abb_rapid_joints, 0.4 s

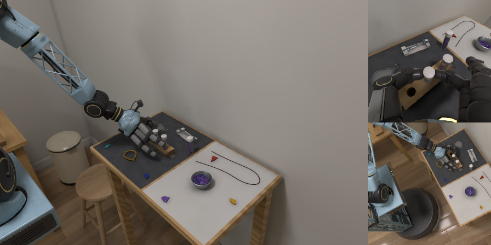R joints -59 42 -42 132 -103 22 -100, 660 41 63, 60 -52 -62, -64 -76 2, 16, tips 0 -23 157, 30 95 176, 0 17 159, -30 94 176. Torso joints 481. Base. Camera 93 -757 766, 56 62 -55, 72 -70 -5
MoveAbsJ [-59.1,41.6,-42.0,131.6,-103.0,22.4,-100.4], vmax, fine, tool0;
g_MoveTo 16.0;
Set_thumb [0.0,-22.5,157.5];
Set_index [30.3,94.7,176.4];
Set_middle [0.0,16.8,159.4];
Set_ring [-30.3,94.4,176.3];
Set_torso [480.6];
Set_base [0.0,0.0,0.0];

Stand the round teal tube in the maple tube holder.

MoveAbsJ [-59.0,41.6,-42.0,131.6,-103.0,22.3,-100.5], vmax, fine, tool0;
g_MoveTo 16.4;
Set_thumb [0.0,-23.6,157.5];
Set_index [30.3,94.7,176.5];
Set_middle [0.0,17.4,160.1];
